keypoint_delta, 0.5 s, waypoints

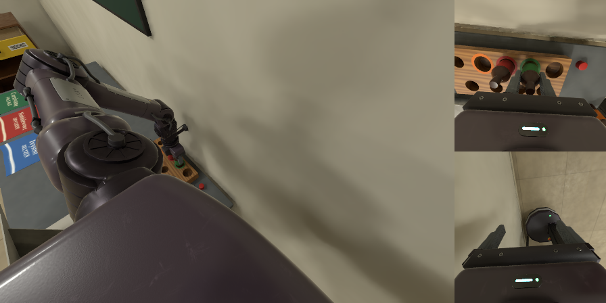R 391 548 -348, 0 100 0, -74 0 -67, 110. L -232 709 475, 0 100 0, 68 0 -73, 37. Base. Head 48 54. Camera 799, 0 81 59, 100 0 0

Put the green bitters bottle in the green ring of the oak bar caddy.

R500500500500500500500500500 L500511499496501504503501496
